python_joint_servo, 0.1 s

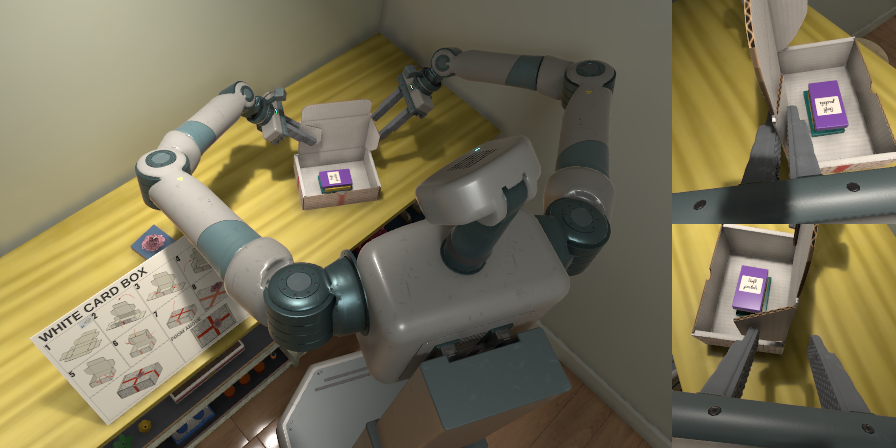R joints 84 42 -106 84 119 -47 -59, 670 -164 162, 3 57 -82, 100 -8 -2, 56. L joints 72 27 -92 68 125 -54 -75, 689 27 140, -8 -72 -69, -99 10 2, 8. Torso joints 849. Base. Camera -229 350 1367, 45 -22 -86, -30 -95 8
right.servo_j([1.461, 0.733, -1.852, 1.471, 2.084, -0.821, -1.031])
right.gripper.move(0.056)
left.servo_j([1.251, 0.476, -1.605, 1.182, 2.188, -0.934, -1.308])
left.gripper.move(0.008)
torso.move(0.849)
base.move(0.000, 0.000, 0.000)

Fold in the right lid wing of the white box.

right.servo_j([1.465, 0.657, -1.861, 1.462, 2.059, -0.787, -0.958])
right.gripper.move(0.051)
left.servo_j([1.254, 0.478, -1.612, 1.189, 2.181, -0.918, -1.291])
left.gripper.move(0.006)
